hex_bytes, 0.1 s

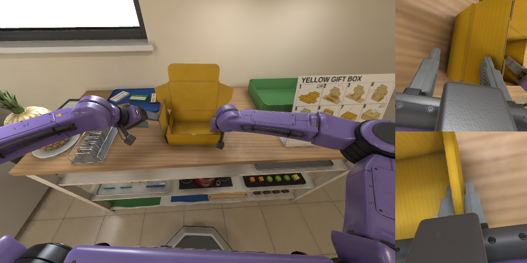R 101 469 444, -1 83 56, 100 0 1, 14. L -192 376 398, 43 69 59, 85 -53 1, 58. Base. Head 2 48. Camera 499, 0 74 67, 100 0 0

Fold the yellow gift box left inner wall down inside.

800800800800800800E577E085289D8197F08123AD800800800800800
